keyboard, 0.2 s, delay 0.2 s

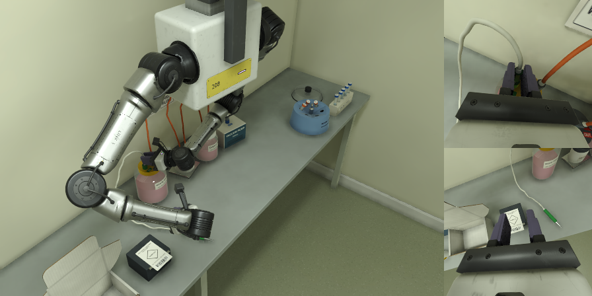R -154 980 858, -56 55 63, 75 0 66, 32. L -303 1060 1237, -92 26 30, 31 0 95, 15. Base. Camera 2086, 0 63 78, 100 -1 0

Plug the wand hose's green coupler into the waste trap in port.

L> f1 x15
